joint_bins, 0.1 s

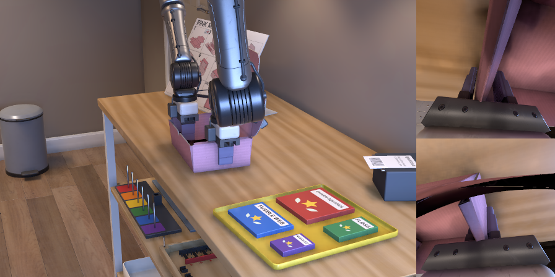R joints 8 1 -75 80 8 -81 77, 195 96 28, 0 0 -100, -7 -100 0, 9. L joints 41 53 -125 106 16 -45 -85, 165 314 31, 0 0 -100, -7 -100 0, 34. Torso joints 673. Base. Camera -397 -1339 645, 34 88 -34, 93 -36 -1

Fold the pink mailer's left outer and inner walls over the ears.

128 128 128 128 128 128 128 16 129 129 128 128 128 129 127 38 128 128 128 128
